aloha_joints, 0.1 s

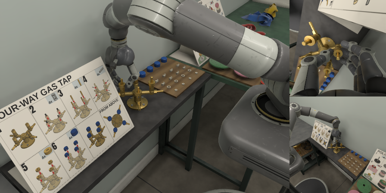R joints -46 60 -65 97 -98 -77 140, 632 25 112, -1 0 -100, 91 41 -1, 24, tips 0 -24 176, 30 17 176, 0 24 178, -30 19 176. Torso joints 756. Base. Camera 8 666 727, 49 -62 -61, -79 -62 0
[-0.796, 1.051, -1.131, 1.696, -1.716, -1.337, 2.435, 0.16, 0.000, -0.024, 0.176, 0.030, 0.017, 0.176, 0.000, 0.024, 0.178, -0.030, 0.019, 0.176, 0.756, 0.000, 0.000, 0.000]

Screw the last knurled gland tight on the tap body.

[-0.794, 1.052, -1.131, 1.691, -1.716, -1.340, 2.445, 0.07, 0.000, -0.023, 0.175, 0.030, 0.018, 0.176, 0.000, 0.023, 0.178, -0.030, 0.019, 0.177, 0.756, 0.000, 0.000, 0.000]
